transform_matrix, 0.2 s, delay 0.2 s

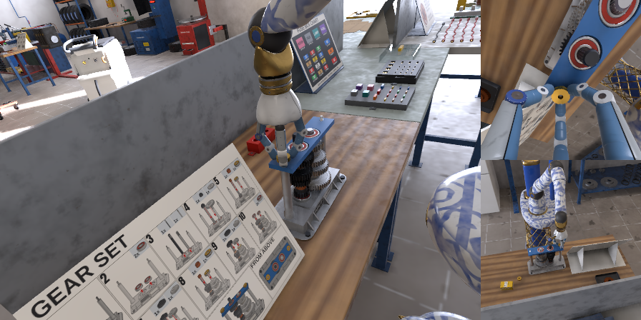R 504 90 213, 0 0 -100, -100 0 0, 25, tips 0 -21 147, 18 10 146, -18 9 146. Base. Camera 230 541 555, 56 -63 -54, -81 -57 -17
matrix: -0.001 -1.000 0.003 0.504 -1.000 0.001 -0.004 0.090 0.004 -0.003 -1.000 0.213; gripper: 0.025; thumb: 0.000 -0.021 0.147; index: 0.018 0.010 0.146; middle: -0.018 0.009 0.146
base: 0.000 0.000 0.000

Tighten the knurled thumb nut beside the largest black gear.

matrix: 0.464 -0.886 0.005 0.503 -0.886 -0.464 -0.003 0.089 0.005 -0.003 -1.000 0.216; gripper: 0.031; thumb: 0.000 -0.024 0.146; index: 0.021 0.012 0.147; middle: -0.020 0.011 0.146
